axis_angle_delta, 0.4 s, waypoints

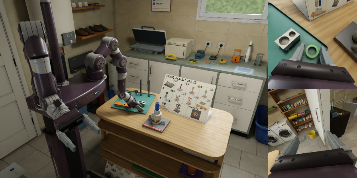R 447 -332 1277, 94 -16 -31, -20 -98 -10, 94. L 219 513 859, 55 47 -70, 65 -76 0, 52. Base. Camera 874 -706 1746, -45 77 -45, 86 50 -1

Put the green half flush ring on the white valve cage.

right position: 0.0 0.0 0.0
left position: 0.0 -0.1 -0.5; rotation: 0.04 0.87 0.48 0.2
base: 0.0 0.0 0.0
